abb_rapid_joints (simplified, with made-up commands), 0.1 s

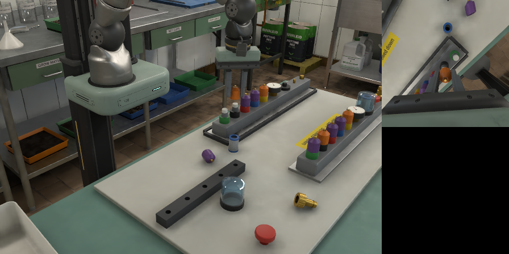R joints -17 24 -12 106 6 51 45, 525 58 133, 0 0 -100, -69 -72 0, 26. Torso joints 530. Camera 1079 -722 542, -59 65 -48, 74 68 0
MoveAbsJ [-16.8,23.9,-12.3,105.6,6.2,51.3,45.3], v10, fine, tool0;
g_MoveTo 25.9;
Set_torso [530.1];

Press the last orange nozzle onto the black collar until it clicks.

MoveAbsJ [-17.1,24.9,-11.9,106.2,6.6,49.6,45.7], v150, fine, tool0;
g_MoveTo 0.4;
